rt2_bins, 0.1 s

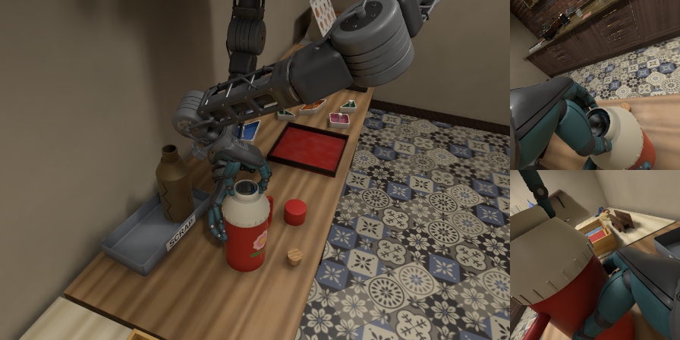R 394 83 107, -1 88 -48, 100 1 1, 96, tips 16 -14 122, 21 103 125, 4 100 126, -12 96 123. L 390 104 249, 1 0 -100, 83 -56 0, 51, tips 19 -14 125, 22 -80 125, 4 -79 125, -11 -43 56. Base. Camera 815 550 802, -55 -55 -63, -72 70 3

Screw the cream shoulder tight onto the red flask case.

0 128 128 128 128 128 128 29 128 128 128 128 128 128 128 128 128 128 128 128 128 128 128 128 128 128 159 128 128 128 128 128 128 128 128 128 128 128 128 128 128 128
